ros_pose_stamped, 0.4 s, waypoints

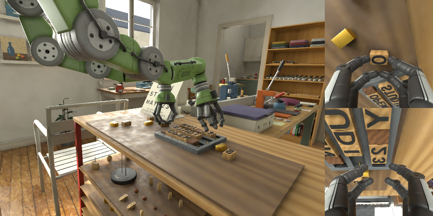R 639 -185 72, 5 -44 -90, 99 11 0, 46, tips 18 -31 147, 18 31 147, -18 22 145, -18 -21 145. L 573 48 38, -6 -16 -99, 92 -38 0, 35, tips 18 25 146, 18 -25 146, -18 -7 141, -18 8 141. Base. Camera 42 -614 285, 60 78 -20, 80 -60 3
right_pose: {position: {x: 0.6388, y: -0.1850, z: 0.0721}, orientation: {x: 0.649, y: 0.727, z: -0.149, w: 0.169}}
right_gripper: {position: 0.0462}
right_thumb: {thumb_x: 0.0180, thumb_y: -0.0314, thumb_z: 0.1468}
right_index: {index_x: 0.0184, index_y: 0.0308, index_z: 0.1468}
right_middle: {middle_x: -0.0184, middle_y: 0.0216, middle_z: 0.1450}
right_ring: {ring_x: -0.0184, ring_y: -0.0214, ring_z: 0.1449}
left_pose: {position: {x: 0.5731, y: 0.0483, z: 0.0376}, orientation: {x: 0.829, y: 0.553, z: -0.071, w: 0.049}}
left_gripper: {position: 0.0345}
left_thumb: {thumb_x: 0.0182, thumb_y: 0.0251, thumb_z: 0.1464}
left_index: {index_x: 0.0184, index_y: -0.0254, index_z: 0.1465}
left_middle: {middle_x: -0.0184, middle_y: -0.0075, middle_z: 0.1406}
left_ring: {ring_x: -0.0184, ring_y: 0.0078, ring_z: 0.1408}
base: {forward: 0.0000, left: 0.0000, turn_left: 0.000}

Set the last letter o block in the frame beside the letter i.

right_pose: {position: {x: 0.6023, y: -0.2354, z: 0.0821}, orientation: {x: 0.655, y: 0.734, z: -0.118, w: 0.134}}
right_gripper: {position: 0.0433}
right_thumb: {thumb_x: 0.0185, thumb_y: -0.0296, thumb_z: 0.1468}
right_index: {index_x: 0.0184, index_y: 0.0311, index_z: 0.1469}
right_middle: {middle_x: -0.0184, middle_y: 0.0283, middle_z: 0.1461}
right_ring: {ring_x: -0.0184, ring_y: -0.0292, ring_z: 0.1467}
left_pose: {position: {x: 0.5742, y: 0.0136, z: 0.0748}, orientation: {x: 0.828, y: 0.554, z: -0.072, w: 0.050}}
left_gripper: {position: 0.0199}
left_thumb: {thumb_x: 0.0183, thumb_y: 0.0102, thumb_z: 0.1417}
left_index: {index_x: 0.0184, index_y: -0.0025, index_z: 0.1395}
left_middle: {middle_x: -0.0184, middle_y: -0.0051, middle_z: 0.1402}
left_ring: {ring_x: -0.0184, ring_y: 0.0043, ring_z: 0.1405}
base: {forward: 0.0000, left: -0.0001, turn_left: 0.000}
